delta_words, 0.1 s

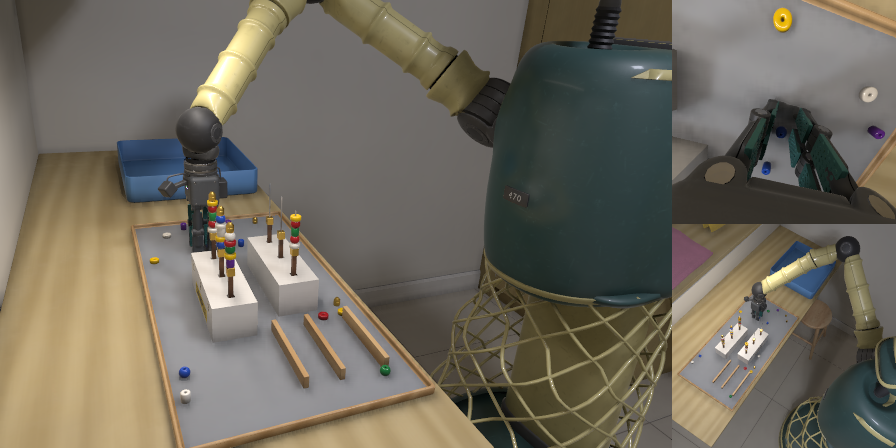R -246 472 1019, 0 100 0, -40 0 92, 26. Camera 499, 2 38 93, 100 -6 0

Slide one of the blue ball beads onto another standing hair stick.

R right 1 close 26
